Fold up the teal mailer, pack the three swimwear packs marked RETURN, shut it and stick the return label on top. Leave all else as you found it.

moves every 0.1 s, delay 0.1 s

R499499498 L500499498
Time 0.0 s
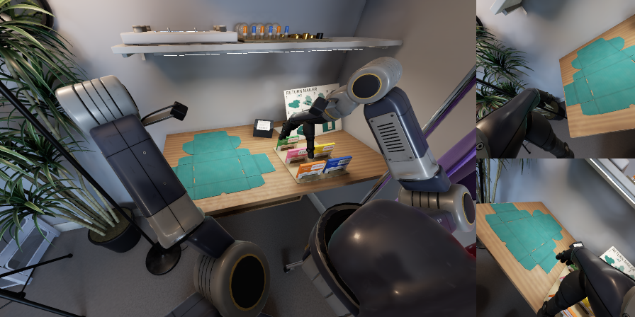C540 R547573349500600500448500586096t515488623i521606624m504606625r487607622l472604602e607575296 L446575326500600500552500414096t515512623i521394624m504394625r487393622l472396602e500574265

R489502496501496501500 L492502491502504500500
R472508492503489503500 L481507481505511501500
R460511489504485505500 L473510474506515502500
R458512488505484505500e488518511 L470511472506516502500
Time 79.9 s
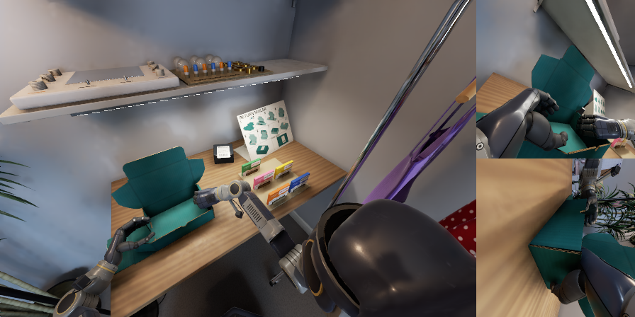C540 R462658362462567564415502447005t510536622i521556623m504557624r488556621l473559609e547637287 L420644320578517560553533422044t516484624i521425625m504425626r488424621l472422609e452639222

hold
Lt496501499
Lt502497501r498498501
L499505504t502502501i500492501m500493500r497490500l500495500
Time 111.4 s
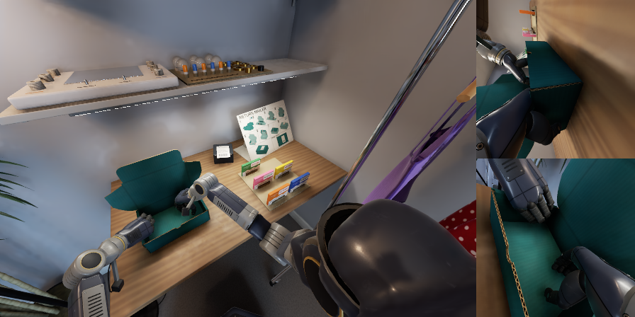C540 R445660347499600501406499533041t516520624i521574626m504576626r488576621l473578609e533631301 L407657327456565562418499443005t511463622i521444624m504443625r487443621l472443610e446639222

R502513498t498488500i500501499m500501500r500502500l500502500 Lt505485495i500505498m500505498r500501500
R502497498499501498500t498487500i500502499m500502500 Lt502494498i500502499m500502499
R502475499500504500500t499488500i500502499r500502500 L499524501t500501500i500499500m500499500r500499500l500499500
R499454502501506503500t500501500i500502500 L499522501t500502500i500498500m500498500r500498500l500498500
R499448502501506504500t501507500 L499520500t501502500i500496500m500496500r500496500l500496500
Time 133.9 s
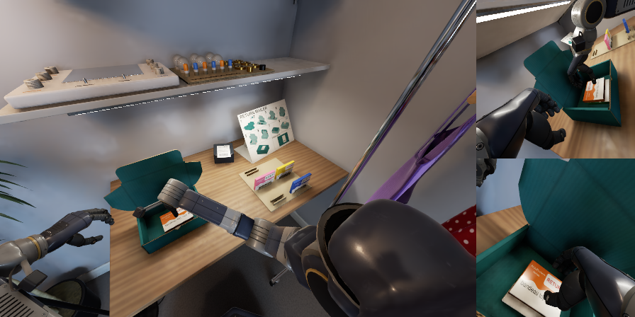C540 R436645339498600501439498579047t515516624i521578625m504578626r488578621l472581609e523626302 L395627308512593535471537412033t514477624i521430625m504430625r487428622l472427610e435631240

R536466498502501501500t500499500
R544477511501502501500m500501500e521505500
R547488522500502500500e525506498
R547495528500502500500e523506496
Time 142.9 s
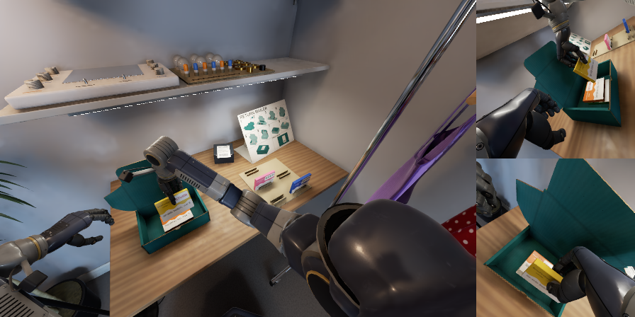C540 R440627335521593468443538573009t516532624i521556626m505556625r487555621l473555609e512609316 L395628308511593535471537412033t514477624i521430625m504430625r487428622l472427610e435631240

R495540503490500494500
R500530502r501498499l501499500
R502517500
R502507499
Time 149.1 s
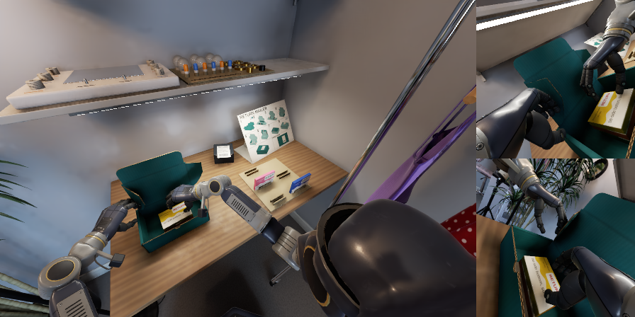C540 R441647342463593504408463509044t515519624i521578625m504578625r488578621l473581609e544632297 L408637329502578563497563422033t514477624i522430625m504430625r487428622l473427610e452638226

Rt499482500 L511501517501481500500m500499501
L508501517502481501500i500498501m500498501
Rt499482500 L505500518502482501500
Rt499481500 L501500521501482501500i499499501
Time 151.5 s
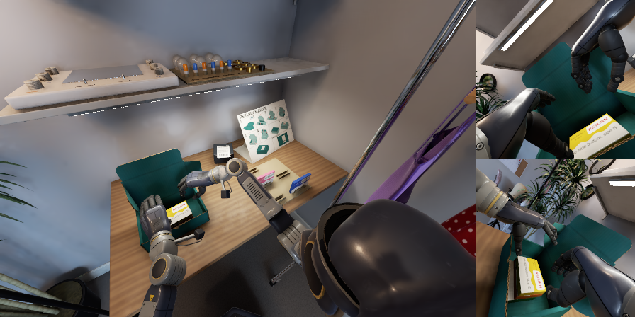C540 R455633349454589498412453495031t515525624i521570625m504571625r488571622l473574609e548630300 L430636330460567562536574443096t515511623i521396624m504396626r487395621l473399604e453640206

R542497534499492505500 L490506513504500503500r500501500
R539498536499493504500t500499500e510481525 L492506512504500502500
R524501540500494503500 L493506511504500502500e512499510
R506505544500496503500 L493506510504500502500e512499510
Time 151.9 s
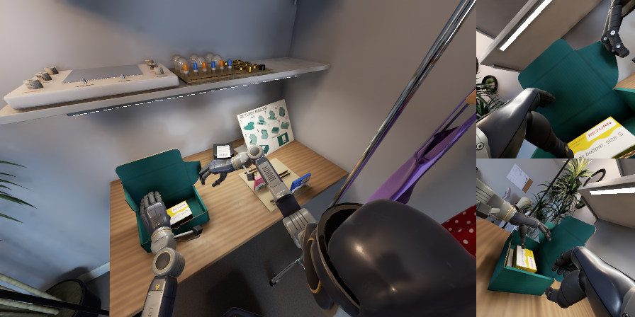C540 R471632362448585492416448487033t515523624i521571625m504571625r488571622l473574609e553624308 L427638336458562566533578447096t515511623i521396625m504396626r487395621l472399604e458640210

R494506540499497503500 L495506507
R492506531 L495506503501500501500
R491505525500499501500 L497507500
R491506525 L498509500t501505499
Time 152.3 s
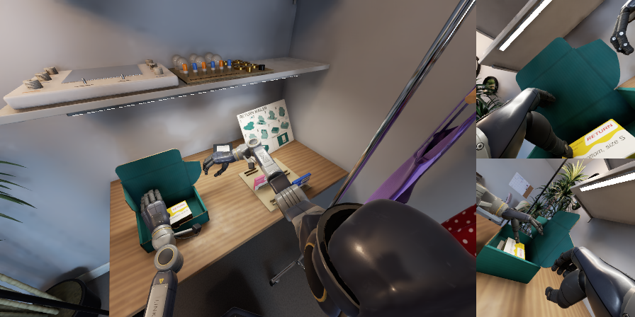C540 R471635380445583488419444483033t515523624i521571625m504571625r488571622l473574609e546611322 L425640340456559568531581450095t515506625i521396625m504396626r487396621l472399604e461639213

R493504519500500501500 L496509501t501507498
R496502508 L494509504500500500500t501510497
L494510504t501513496
L495513501t502514495
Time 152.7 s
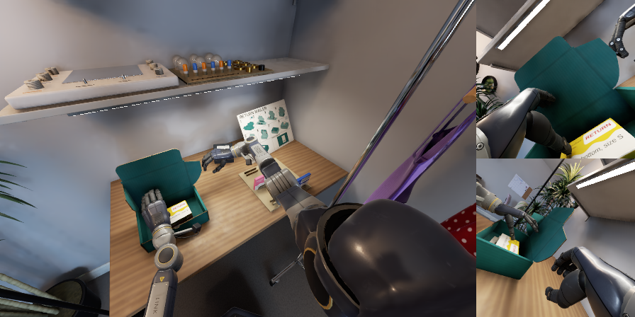C540 R468636387443581487420442483033t515523624i521571625m504571625r488571622l473574609e538600330 L425640341457559568532580450092t514502626i521396625m504396626r487396621l472399604e461639215

L496514500t502516495
Lt503519494
Lt503523493
L494512501t504525492
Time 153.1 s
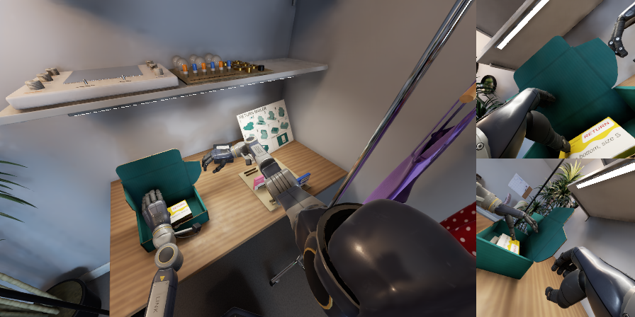C540 R468636387444582488420442483033t515523624i521571625m504571625r488571622l473574609e537600330 L424641341458560568532580449088t513499626i521396625m504396626r487396621l472399604e461639216

Lt505527491
Lt505528490
Lt505530489
R497502502 Lt505531488
R496503502 Lt505532487
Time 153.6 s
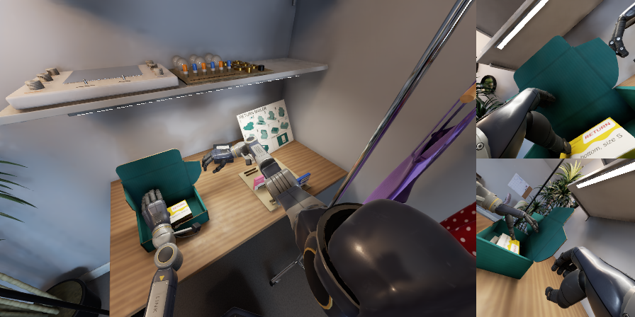C540 R468636387444582488420442483033t515523624i521571625m504571625r488571622l473574609e537600330 L424641342458560568532580449091t514501626i521396625m504396626r487396621l472399604e461639216

Lt505533486
Lt505533486
Lt506533486
hold
R495501498
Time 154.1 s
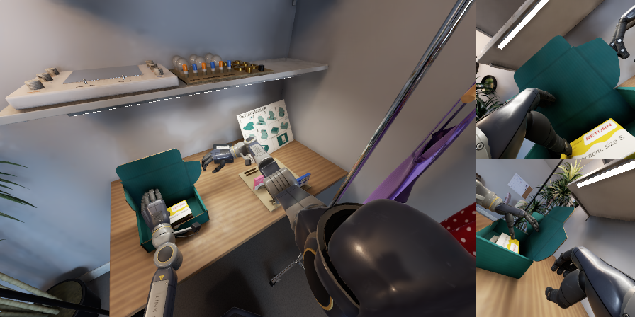C540 R468636388444582488420442483033t515523624i521571625m504571625r488571622l473574609e536599331 L424640342457560568532580450092t515503625i521396625m504396626r487396621l472398604e461639216

R485500487
R478499476500501500500
R487500471500504501500 Lt506532486
R500501470500507502500e526541466
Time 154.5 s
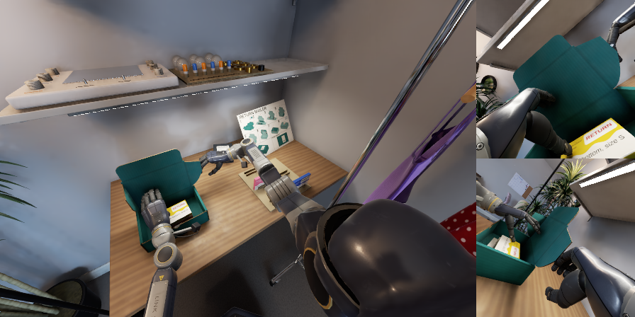C540 R464636384444582488420443483033t515523624i521571625m504571625r488571622l473574609e539607326 L424640341457560568532580450092t515503625i521396625m504396626r487396621l472398604e461639216

R506502470500509502500 Lm500499499
R501502471500513502500 Lt507532486
R495501474500517502500
R490500477500518502500
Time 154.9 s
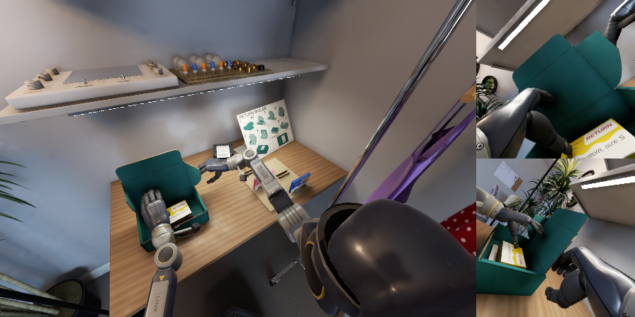C540 R463636370440580497420440496034t515523624i520571625m504571625r488571622l473574609e548624309 L424640341457559568531581450092t515503626i521396625m504397625r487396621l472398604e461639216

R487501480500518502500
R484501483500517502500 Lm500499500
R481502485501517501500i502502501
R479502488501518501500
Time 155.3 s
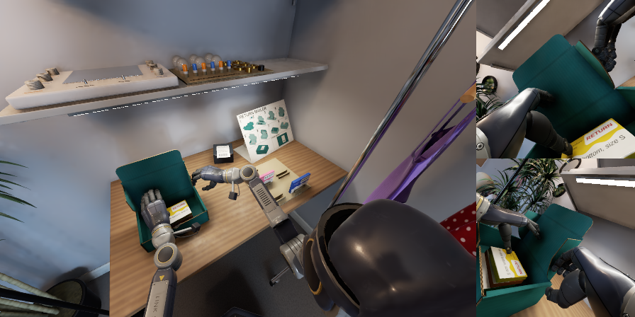C540 R459636362439578513424438518033t515523624i520569625m504571625r488571622l473574609e548635291 L424640342457559568531581450092t516503626i521396625m504396625r487396621l472398604e461639216

R478502491501518501500
R478502495501518501500
R480503499501518500500i500503500
R481503501501518500500
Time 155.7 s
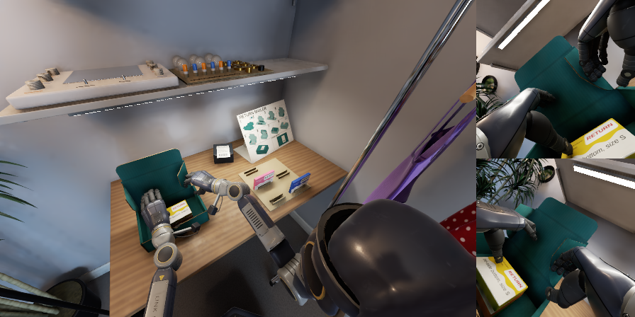C540 R452636359443577528431436535033t515523624i522570626m504571625r488571622l473574609e544638279 L424640342457559568532581450093t516503626i521396625m504395625r487396621l472398604e461639216

R482502503501517500500
R483502508501517500500m501501501e482500496 Lt506532486
R483503512501517500500m501502501e477499498
R486502510501512500500e483499500 Lt506531486
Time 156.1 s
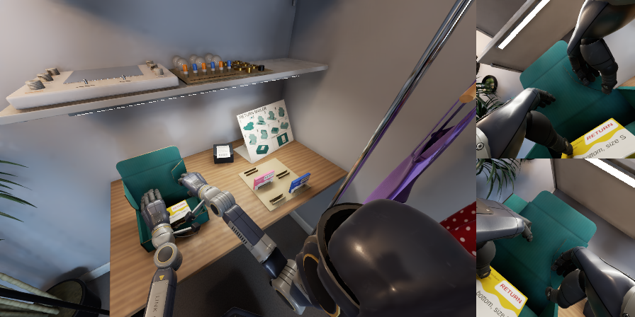C540 R445636360453576545446435553033t515523624i522571625m504570625r488571622l473574609e539639276 L424640342457559568532581450093t516503626i521396625m504395625r487396621l472398604e461639216

hold
Ri499502501m500503501
Lt504531486
Rt500498500i499505501m499505501r500502500l500502500
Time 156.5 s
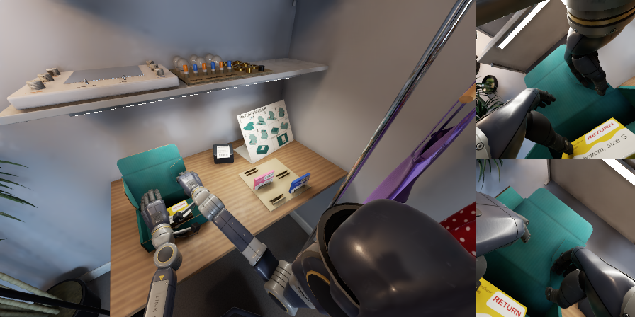C540 R442636362458575550452434558032t515523624i521570625m505570625r488571622l473574609e535639276 L423640342457559568532581450092t517503626i521396625m504395625r487396621l472398604e462639216

R505502493499498499500t500490500i500515500m499512500r500510500l500510500
R513500480497496497500t500483500i500523499m499522500r500517500l500516500 Lt504531487
R516495472496495496500i500523498m500521499r500513500 Lt504530487
R515489469495495495500i500517498m500510499r500508500
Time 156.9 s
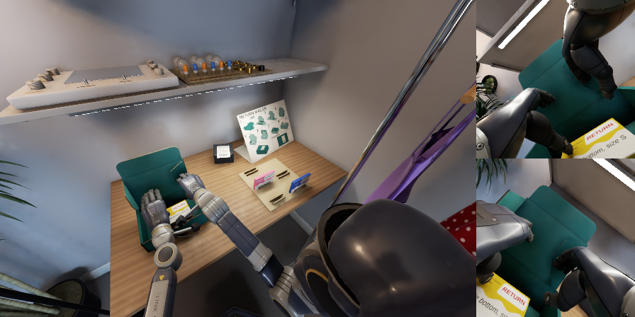C540 R446635355457577547448437558061t515511624i521586625m503587626r488584622l473588610e538640272 L424641342457559568532580450092t516503626i521396625m504395625r487396621l472398604e462639216

R509479471494497494500i500510498m500499499l500501500 Lt504531487
R501468475494498493500i500504499m500495500
R495458484495499494500i500495501
R491453493496499496500i500490502
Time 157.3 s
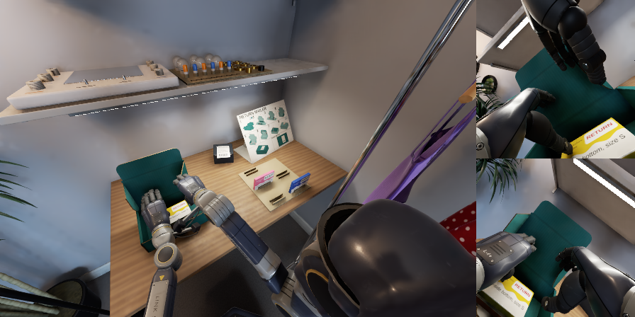C540 R450626344461583540443444560074t515505624i521599623m504590625r488589622l473590609e539640270 L424641342457559568532581450092t516502626i521396625m504395625r487396621l472398604e461639216

R488451499497498497500i500490501
R487451502497498497500
R487450503i500498500
R487451503498499498500 Lt504531487
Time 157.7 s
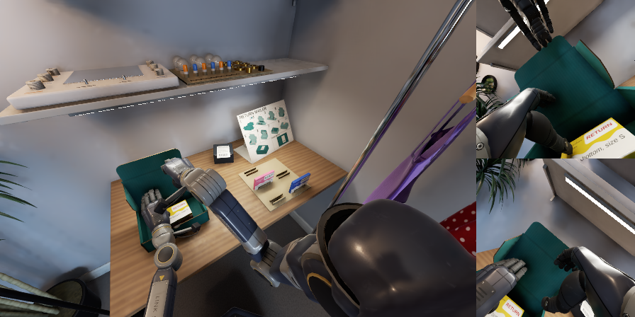C540 R446605342464586536439449561068t515505624i521589625m504588625r488589622l473590609e526634289 L424641342457559568532580450092t516502626i521396625m504395625r487396621l472398604e461639216

R482456507498498498500
R474463513498498498500 Lt504530487
R467475520
R461487526499499499500 Lt505530487
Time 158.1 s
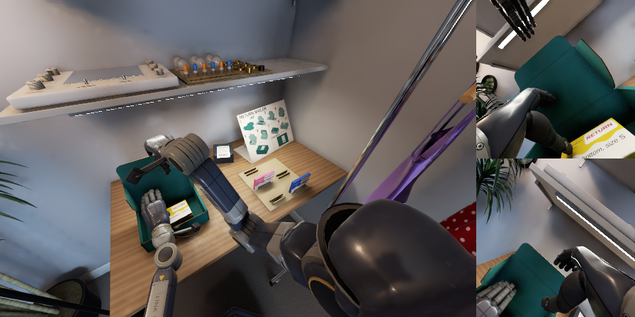C540 R438585344466588533436453561068t515505624i521588625m504588625r488589622l473590609e510620305 L424641342457559568532580450092t516502626i521396625m504395625r487396621l472398604e462639216

R458495529500498500500 Lt504530488
R457498529500498500500 Lt504529488
R457498530
R457498530500499501500
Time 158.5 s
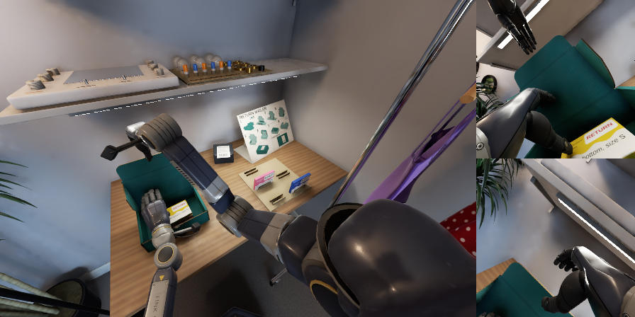C540 R419581357467589530434455560068t515505624i521588625m504588625r488589622l473590609e501609311 L424641342458559568532580450092t516502626i521396625m504395625r487396621l472398604e462639216

R469513522497499497500
R485533512492499491500
R496532506493500492500
R499515503497500497500
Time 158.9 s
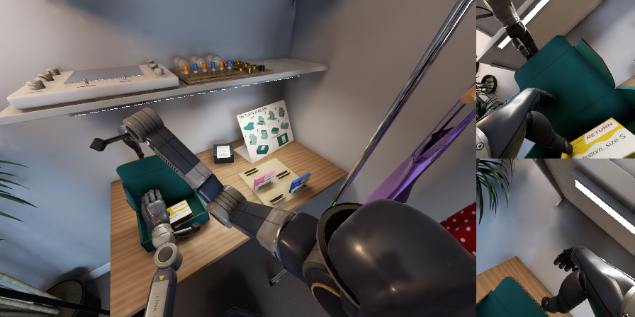C540 R409588364475594523430466563068t515505624i521588625m504588625r488589622l473590609e495599313 L424641342458560568532580450092t516502626i521396625m504395625r487396621l472398604e462639216

hold
hold
hold
Lt504529489m500500501
Lt504528489
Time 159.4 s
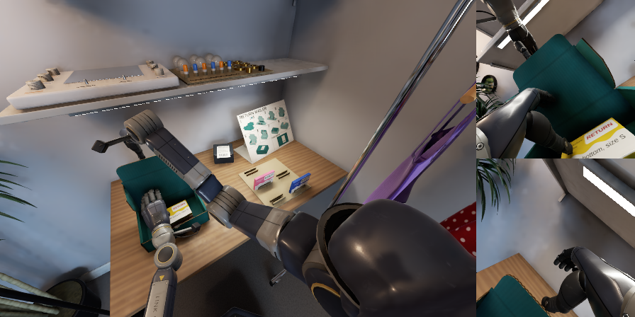C540 R408590364476594522430467563068t515506624i521588625m504588625r488589622l473590609e495600312 L424641342458559568532580450092t516502626i521396625m504395625r487396621l472398604e462639216

R500502502
Lt504529489
hold
Lt504530488
R500501501 Lm499501500
R502501498t501500500 Lt503530488
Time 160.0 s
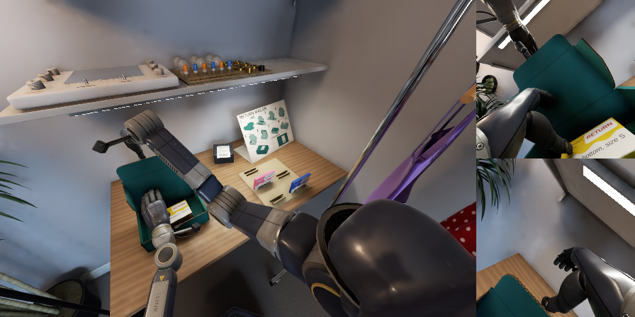C540 R409590364475594522430467563068t515506624i521588625m504588625r488589622l473590609e495600312 L424641342457559568532581450092t516502626i521396625m504396626r487396621l472398604e462639216

R509502487499500499500 Lt503530488
R516503477498501498500 Lt503530488
R517504474t500498500 Lm500499500
R515505476499500499500
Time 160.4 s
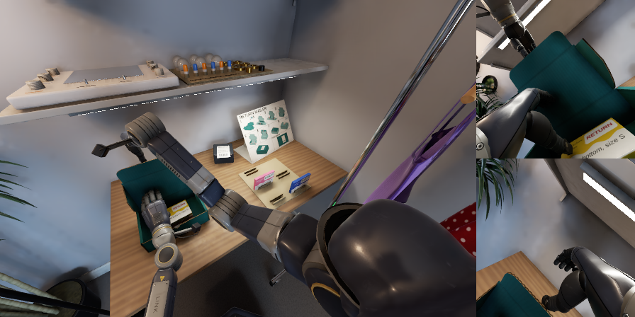C540 R413591358477595521430469564065t515508624i521588625m504588625r488589622l473590609e496603311 L424640341457559569532581450091t516502626i521397625m503397626r487396621l472398604e461639216

R513510478498499498500t501494500 Lt504531488m501498500
R511517482496500496500t501493500 Lt503531487i501498499
R506525489494500493500t502490500 Li501497499m501497499
R500531498493500492500t502488500 Lt503532487m500496499
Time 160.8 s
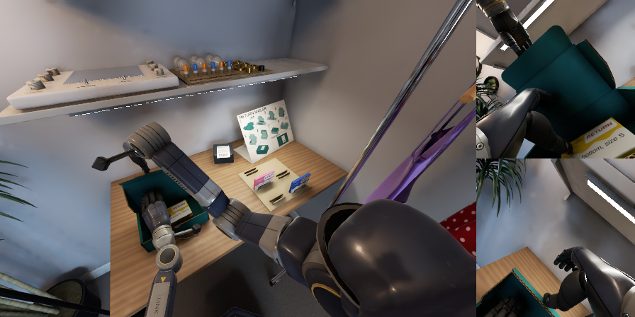C540 R419594349479596519429472564061t514512624i521588625m504588625r488589622l473590609e499609308 L424640341457557570531582452089t517502626i521398625m504398626r487396621l472398604e460639215

R494534508493500492500t502487499 Lt502533486i500496499
R491531512493500493500t501489499 Lm500496500
R494519509496500495500t501491499 Li500498499
Lm500496500
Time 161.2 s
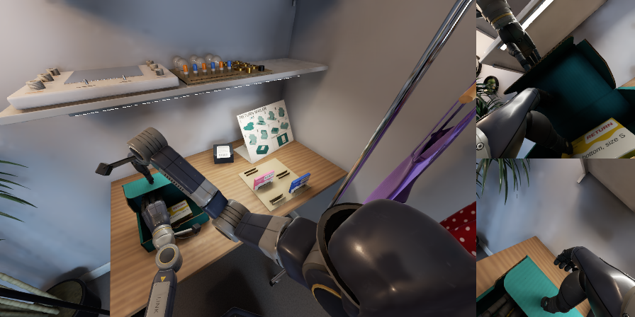C540 R418604349488599510427484566068t516505624i521588625m504588625r488589622l473590609e498609308 L424641341457558569531582451090t517502626i521398625m504397625r487396621l472398604e461639216

Rt501499500
Rt500501500 Lt502532486i500500501
R499502503t500506501i500493500m500494500r500494500l500494500 L497512501t499510496i500509501m500505500r500506500l500504502
R500500502499500499500t500514501i500488500m500488500r500488500l500489500 L498502500t499503498i500509501m500512500r500512500
